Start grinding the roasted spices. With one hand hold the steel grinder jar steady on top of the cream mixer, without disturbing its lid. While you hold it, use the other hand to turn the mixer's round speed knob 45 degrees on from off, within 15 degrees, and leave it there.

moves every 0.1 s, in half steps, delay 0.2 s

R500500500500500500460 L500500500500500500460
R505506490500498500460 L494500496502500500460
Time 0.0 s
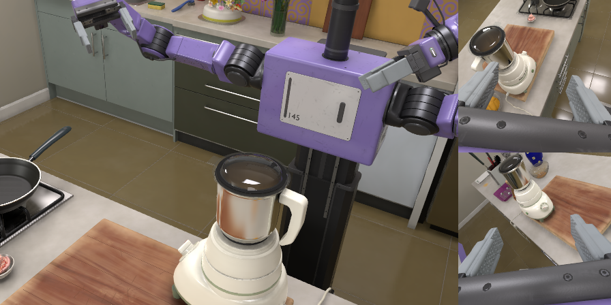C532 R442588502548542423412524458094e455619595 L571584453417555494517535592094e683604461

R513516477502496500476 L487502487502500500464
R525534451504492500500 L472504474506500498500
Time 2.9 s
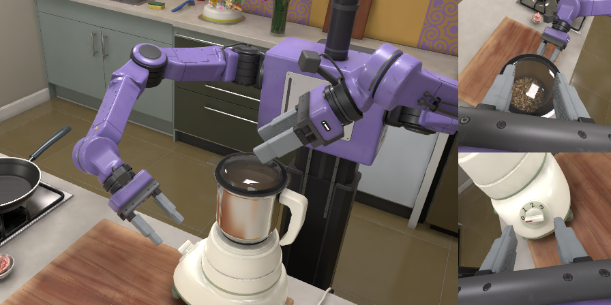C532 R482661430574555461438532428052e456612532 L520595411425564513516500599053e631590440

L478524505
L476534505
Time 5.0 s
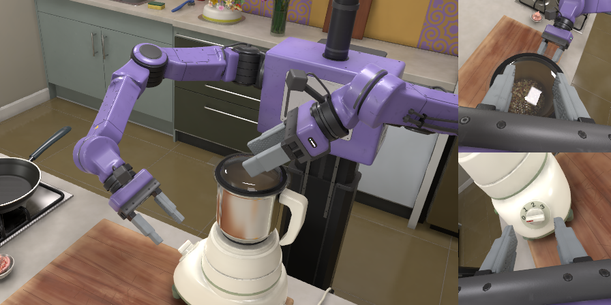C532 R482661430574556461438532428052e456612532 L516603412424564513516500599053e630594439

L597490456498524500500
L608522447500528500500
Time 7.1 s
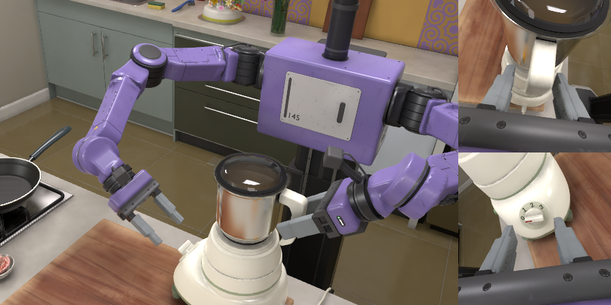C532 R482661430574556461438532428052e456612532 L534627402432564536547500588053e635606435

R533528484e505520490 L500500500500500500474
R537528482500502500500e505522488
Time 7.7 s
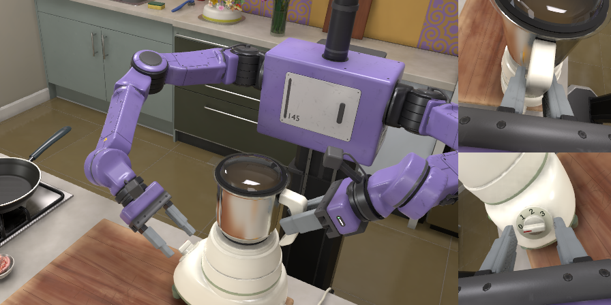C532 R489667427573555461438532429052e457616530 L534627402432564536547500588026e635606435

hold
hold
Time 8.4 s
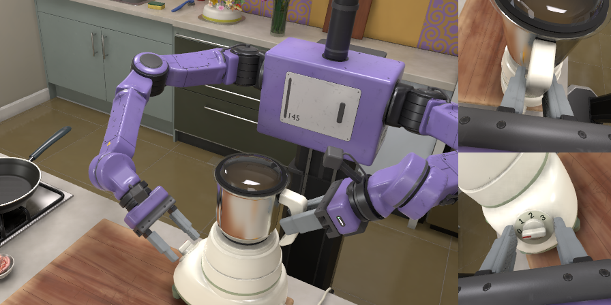C532 R490668426573555461438532429051e457617528 L534627402433564536547500588026e635606435

R500500500502502500490
R500500500512510495490
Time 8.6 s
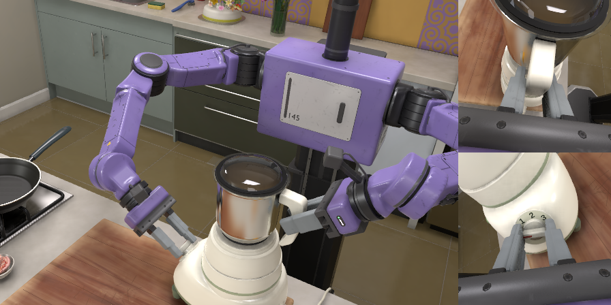C532 R491668426573555461438532429031e457617528 L534627402432564536547500588026e635606435

R500500500525518488500
R500500500539530480500e500500500
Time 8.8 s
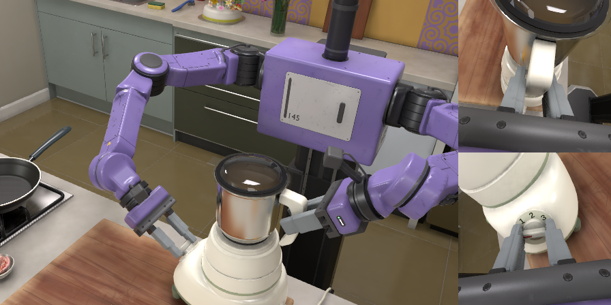C532 R491668426573556461438533429031e457617529 L534627402432564536547500588026e635606435

R500500500550540473500
R500500500558544470500
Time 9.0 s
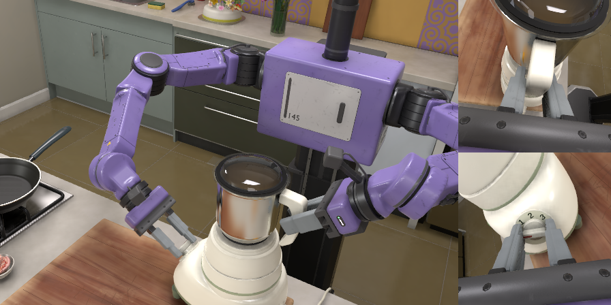C532 R491668426573556461435540435031e457617528 L534627402432564536547500588026e635606435

R500500500560546470500e498506504
R500500500554542471500
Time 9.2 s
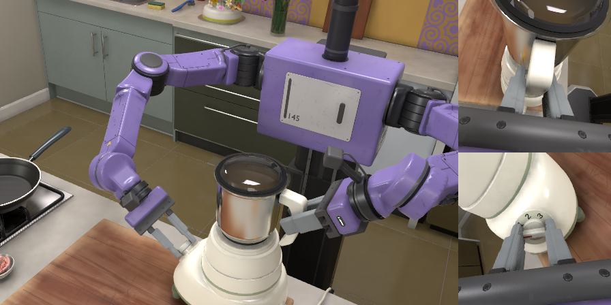C532 R491668426573556461432554450031e457617528 L534627402433564536547500588026e635606435

R500500500546536475500
R500500500529524484500
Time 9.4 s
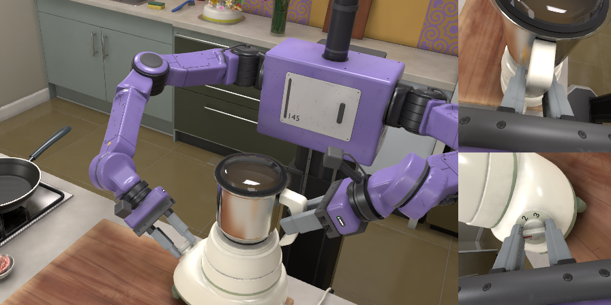C532 R491668426573556461433567470031e457616528 L534627402433564536547500588026e635606435

hold
hold
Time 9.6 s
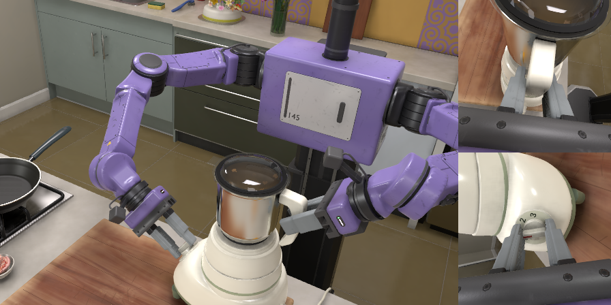C532 R491668426573556461435575486031e457617529 L534627402433564536547500588026e635606435

hold
R500500500500500500500
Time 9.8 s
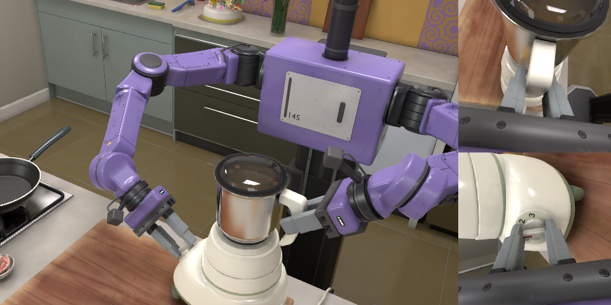C532 R491668426573556461436577490031e457617529 L534627402433564536547500588026e635606435

hold
hold
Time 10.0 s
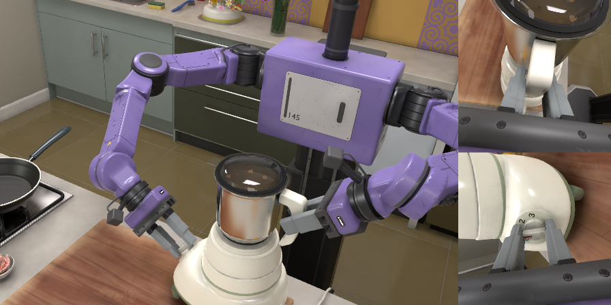C532 R491668426573556461437577491031e457617529 L534627402433564536547500588026e635606435

hold
hold
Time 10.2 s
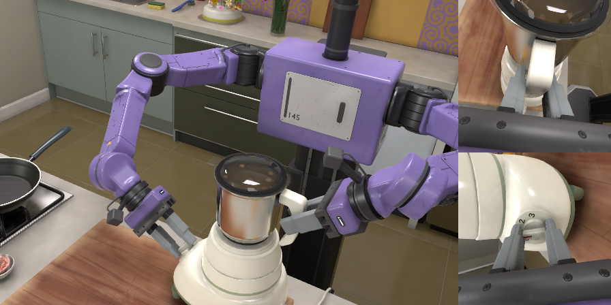C532 R491668426573556461437577491031e457617529 L534627402433564536547500588026e635606435

R500500500500500500522
hold
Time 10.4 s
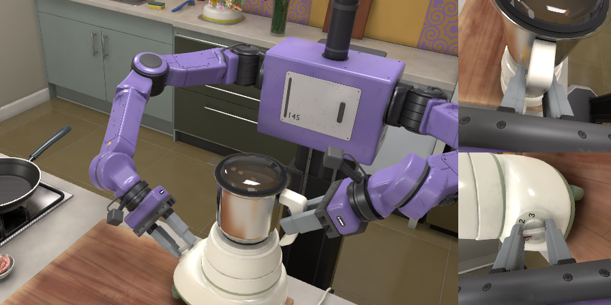C532 R491668426573556461437577491031e457617529 L534627402433564536547500588026e635606435

hold
hold
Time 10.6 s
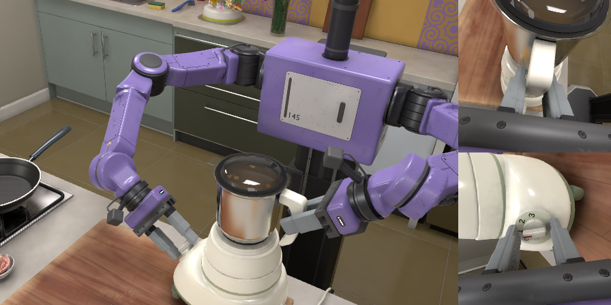C532 R491668426573556461436577491053e457617529 L534627402433564536547500588026e635606435

R496496502
R486488507
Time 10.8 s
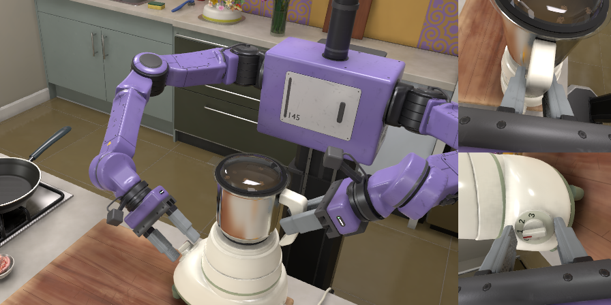C532 R491668426573556461437577491053e457617529 L534627402433564536547500588026e635606435

R469474516
R446454529
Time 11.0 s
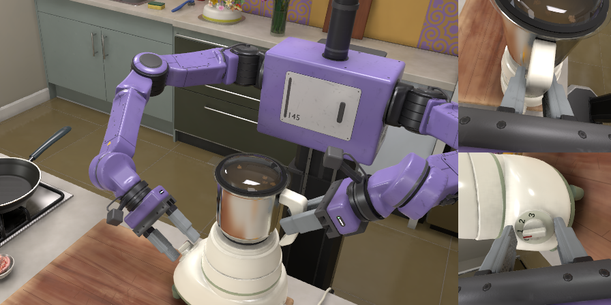C532 R490668426573556461437577491053e457617529 L534627402433564536547500588026e635606435

R432438538
R432434538
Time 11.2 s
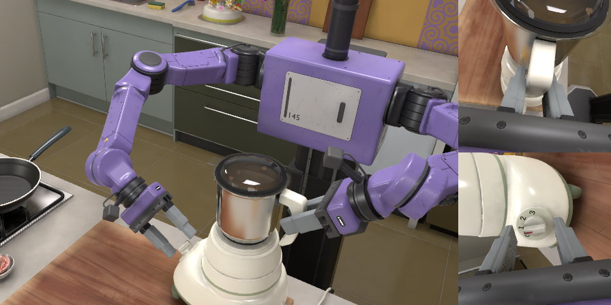C532 R488666427573556461437577491053e457616530 L534627402433564536547500588026e635606435

R444444531
R467466518
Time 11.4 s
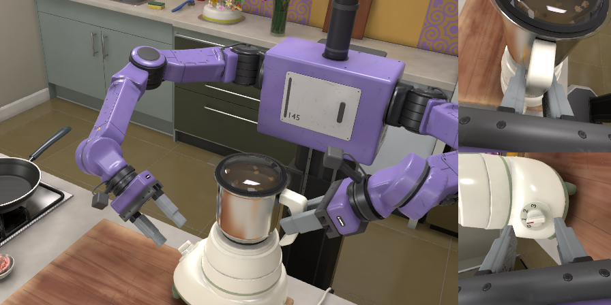C532 R482660431573556460436577491053e455614533 L534627402433564536547500588026e635606435

R485484509
hold
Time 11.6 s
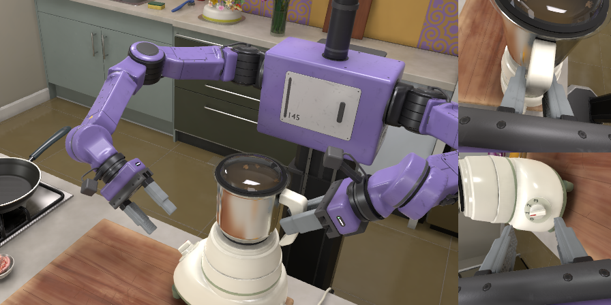C532 R477656433573556460436577491053e454612536 L534627402433564536547500588026e635606435

hold
hold
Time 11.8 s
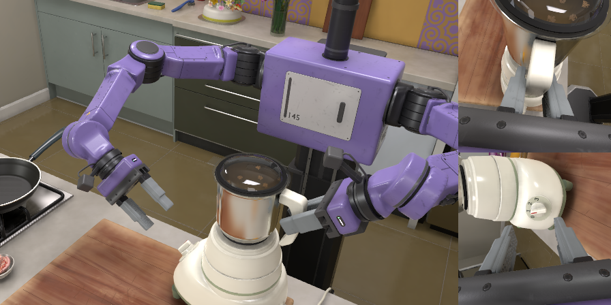C532 R476655434573556461436577491053e454612536 L534627402433564536547500588026e635606435

hold
hold
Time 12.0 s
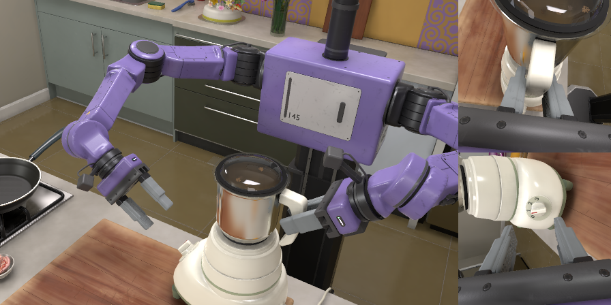C532 R476655434573556461436577491053e454612536 L534627402433564536547500588026e635606435

hold
hold
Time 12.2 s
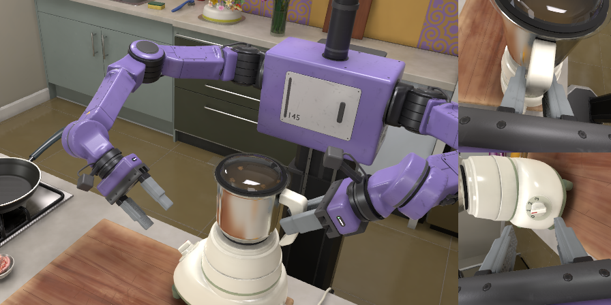C532 R476655434573556461437577491053e454612536 L534627402433564536547500588026e635606435

L500500500500500500527
hold
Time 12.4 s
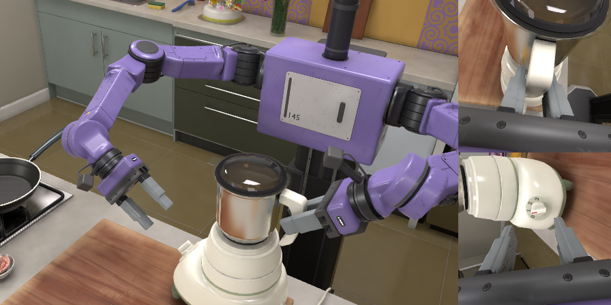C532 R476655434573556461437577491053e454612536 L534627402433564536547500588026e635606435

hold
hold
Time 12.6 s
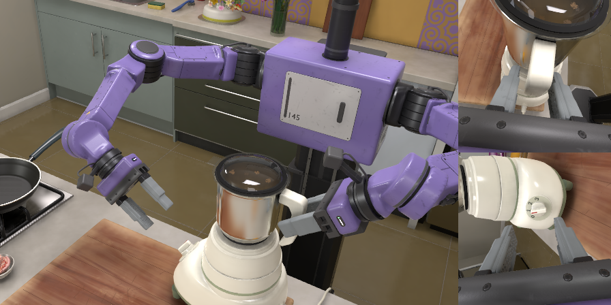C532 R476655434573556461437577491053e454612536 L534627402433564536547500588053e635606435

L502498500
L510490497
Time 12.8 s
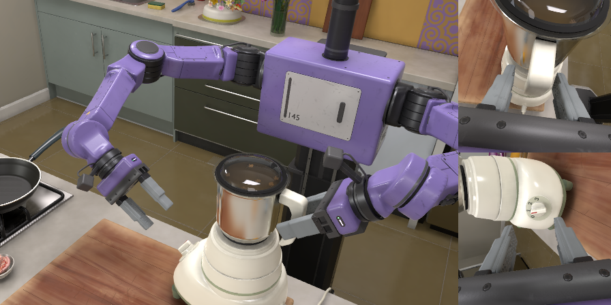C532 R476655434573556461437577491053e454612536 L534627402433564536547500588053e635606435

L521480489
L541460479
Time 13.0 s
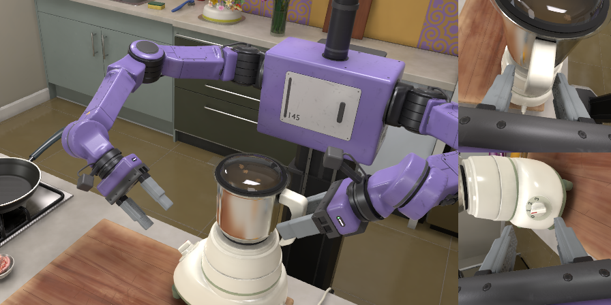C532 R476655434573556461437577491053e454612536 L534627402433564536547500588053e635606435

L560444468
L570432462
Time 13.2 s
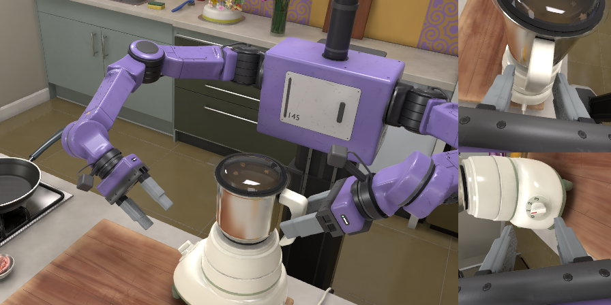C532 R476655434573556461437577491053e454612536 L536625401433564536547500588053e635605436

L572432462
L560442470
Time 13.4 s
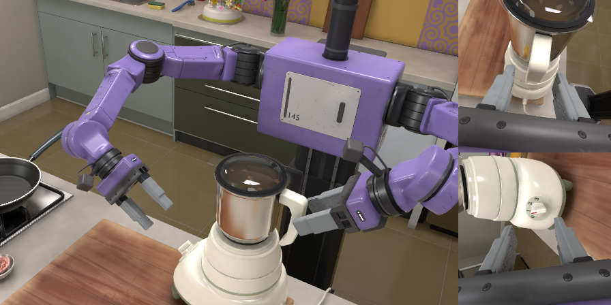C532 R476655434573556461437577491053e454612536 L541620398432564536547500588053e636604436

L546456477
L525474486
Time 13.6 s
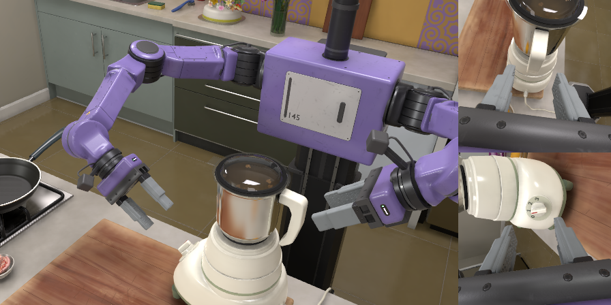C532 R476655434573556461437577491053e454612536 L547614395432564536547500588053e637601437

L512486493
hold
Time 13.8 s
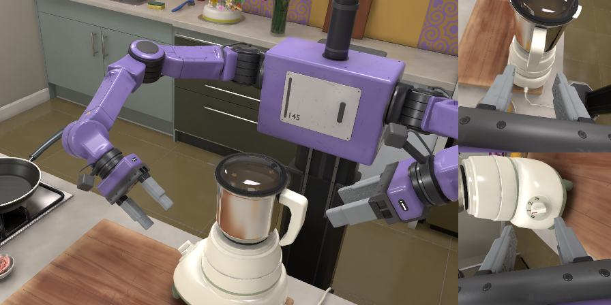C532 R476655434573556461437577491053e454612536 L551611393432564536547500588053e637600437

hold
hold
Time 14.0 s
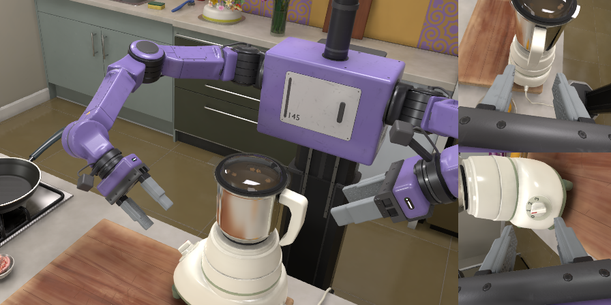C532 R476655434573556461437577491053e454612536 L552610393432564536547500588053e637599437

hold
hold
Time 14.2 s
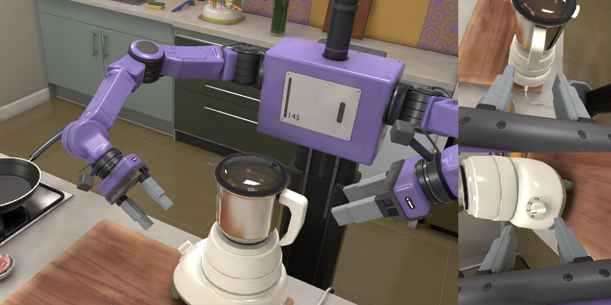C532 R476655434573556461437577491053e454612536 L552610393433564536547500588053e637599437

hold
hold
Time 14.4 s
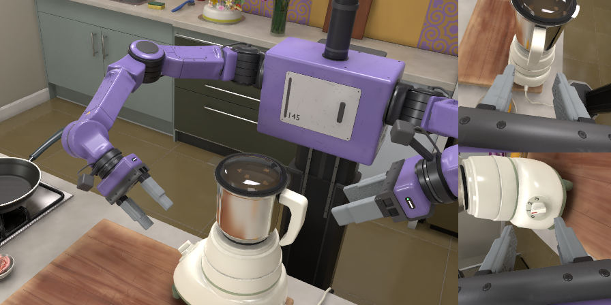C532 R476655434573556461437577491053e454612536 L552610393433564536547500588053e637599437

hold
hold
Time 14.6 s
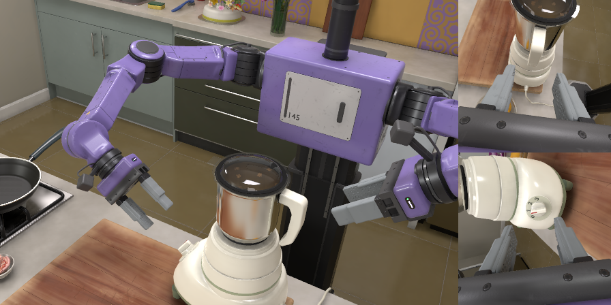C532 R476655434573556461437577491053e454612536 L552610393433564536547500588053e637599437

hold
hold
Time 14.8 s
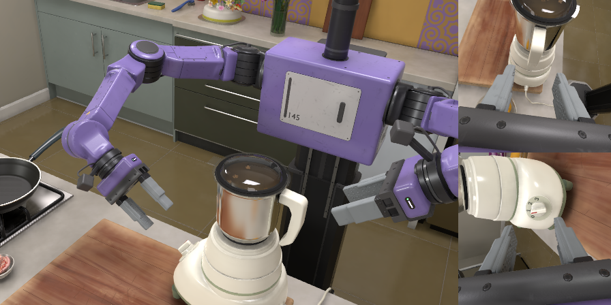C532 R476655434573556461437577491053e454612536 L552610393433564536547500588053e637599437

hold
hold
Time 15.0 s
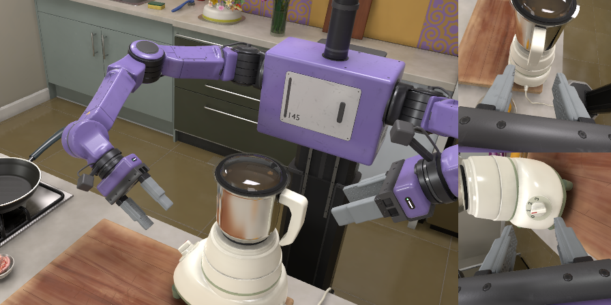C532 R476655434573556461437577491053e454612536 L552610393433564536547500588053e637599437

hold
hold
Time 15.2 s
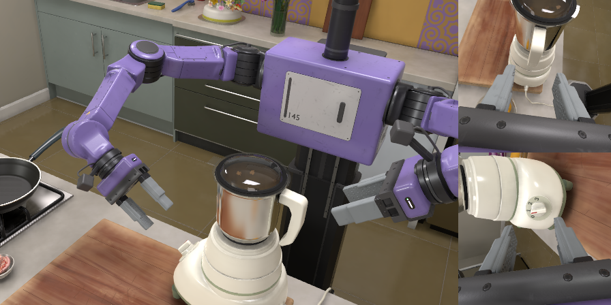C532 R476655434573556461437577491053e454612536 L552610393433564536547500588053e637599437

hold
hold
